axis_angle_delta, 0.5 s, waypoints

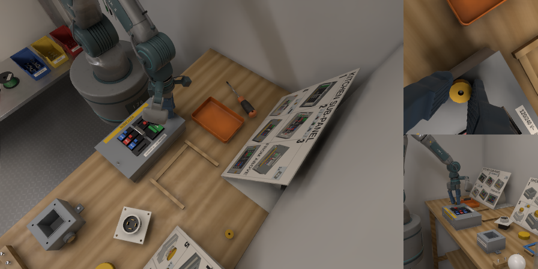R 429 -32 82, 7 -7 -100, 66 -74 10, 23. Base. Camera 781 -261 713, -30 34 -89, 76 65 -1

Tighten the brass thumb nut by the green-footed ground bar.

position: -0.5 -0.3 0.0; rotation: -0.01 0.00 -1.00 25.0; gripper: 3.3
base: 0.0 0.0 0.0
